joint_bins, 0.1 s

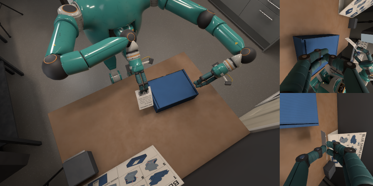R joints 116 53 -74 126 -129 99 -78, 538 -75 196, 76 -8 -65, 65 -7 76, 0, tips 0 -7 144, 12 7 146, -12 7 146. L joints 91 57 -42 54 -59 93 -78, 621 199 155, -10 -76 -65, -8 -64 76, 0, tips 0 0 140, 12 -3 145, -12 -2 145. Torso joints 399. Base. Camera 780 -229 808, -35 20 -92, 47 89 1

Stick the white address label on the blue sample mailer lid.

131 113 126 113 127 128 128 0 128 128 128 128 128 128 128 128 128 128 128 128 128 128 128 128 0 128 129 128 128 128 128 128 128 128 128 128 128 128
